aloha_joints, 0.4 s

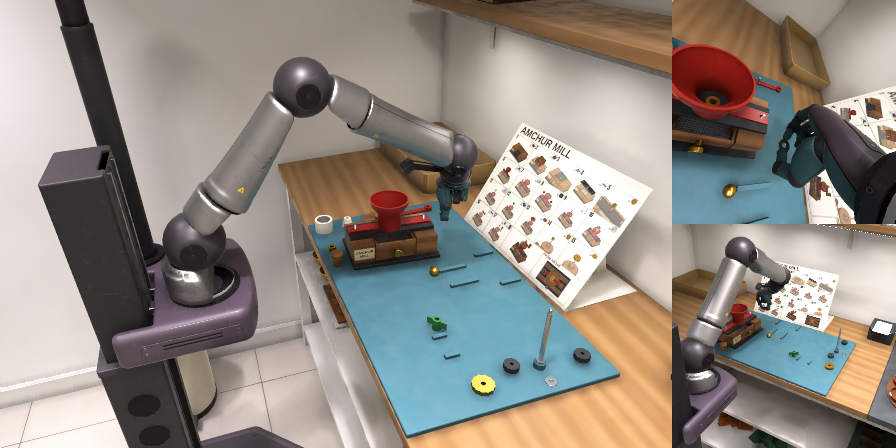R joints 6 41 5 79 40 52 -90, 628 90 127, 0 0 -100, 42 91 0, 8, tips 18 31 107, 18 62 108, 6 45 64, -10 42 57, -22 41 52. Torso joints 688. Base. Camera 113 -862 748, 22 83 -51, 96 -28 -5
[0.096, 0.709, 0.091, 1.384, 0.701, 0.899, -1.576, 0.08, 0.018, 0.031, 0.107, 0.018, 0.062, 0.108, 0.006, 0.045, 0.064, -0.010, 0.042, 0.057, -0.022, 0.041, 0.052, 0.688, 0.000, 0.000, 0.000]

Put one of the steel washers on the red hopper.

[0.011, 0.700, 0.135, 1.390, 0.662, 0.910, -1.575, 0.00, 0.018, 0.034, 0.105, 0.019, 0.057, 0.105, 0.006, 0.045, 0.064, -0.011, 0.042, 0.057, -0.021, 0.040, 0.053, 0.688, 0.000, 0.000, 0.000]
